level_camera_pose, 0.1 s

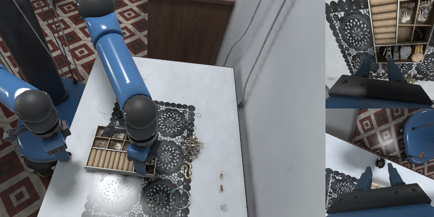R -262 689 329, 0 100 0, -49 0 87, 46. L -11 680 291, 5 99 -12, 37 9 93, 46. Camera 745, 5 81 58, 100 -6 0
R435672332500600500451500587046 L497670323505599488537509593046

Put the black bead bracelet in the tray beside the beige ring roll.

hold
